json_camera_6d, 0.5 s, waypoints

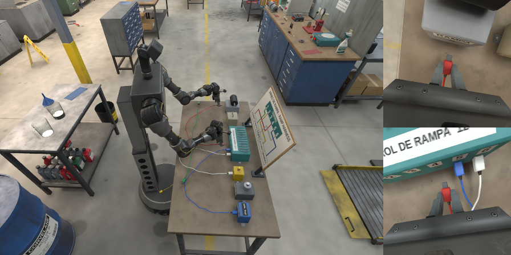R 240 131 1601, 28 70 66, -7 70 -71, 19. L 269 -226 1960, 28 68 67, -4 71 -70, 19. Base. Camera 2163, -2 -70 -71
{"right": {"position": [0.240, 0.131, 1.601], "rotation": [0.958, -0.148, -0.246, -0.073, 0.702, -0.708], "gripper": 0.019}, "left": {"position": [0.269, -0.226, 1.960], "rotation": [0.960, -0.169, -0.225, -0.041, 0.709, -0.704], "gripper": 0.019}, "base": [0.000, 0.000, 0.000]}

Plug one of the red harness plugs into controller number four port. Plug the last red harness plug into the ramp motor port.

{"right": {"position": [0.259, 0.139, 1.616], "rotation": [0.958, -0.167, -0.234, -0.047, 0.711, -0.701], "gripper": 0.000}, "left": {"position": [0.283, -0.217, 1.968], "rotation": [0.959, -0.162, -0.231, -0.049, 0.709, -0.703], "gripper": 0.000}, "base": [0.000, 0.000, 0.000]}
